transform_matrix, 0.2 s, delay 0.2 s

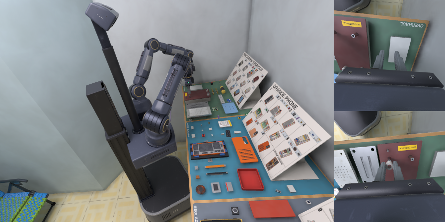R 453 174 106, 0 0 -100, 43 90 0, 18. L 554 321 121, 0 0 -100, 43 90 0, 25. Base. Camera -53 -865 766, 22 79 -57, 90 -39 -19
right matrix: -0.904 0.428 0.001 0.453 0.428 0.904 -0.001 0.174 -0.001 -0.001 -1.000 0.106; gripper: 0.018
left matrix: -0.904 0.428 -0.003 0.554 0.428 0.904 -0.004 0.321 0.001 -0.005 -1.000 0.121; gripper: 0.025
base: 0.000 0.000 0.000

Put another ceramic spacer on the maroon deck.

right matrix: -0.904 0.428 0.003 0.452 0.428 0.904 0.001 0.174 -0.002 0.002 -1.000 0.088; gripper: 0.000
left matrix: -0.904 0.427 -0.003 0.554 0.427 0.904 -0.002 0.321 0.001 -0.003 -1.000 0.121
